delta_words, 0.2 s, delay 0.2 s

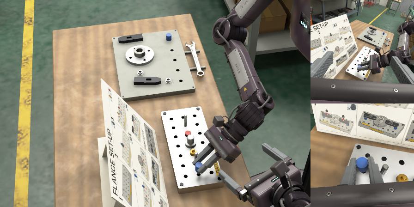R 90 1156 880, -70 62 -36, -46 0 89, 20. L 171 868 667, -46 28 84, 85 -13 51, 110. Base. Camera 1208, -3 71 70, 100 4 0

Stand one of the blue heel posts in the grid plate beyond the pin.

R right 1 down 3 tipaway 0 close 20 L right 0 tipaway 0 B500500500
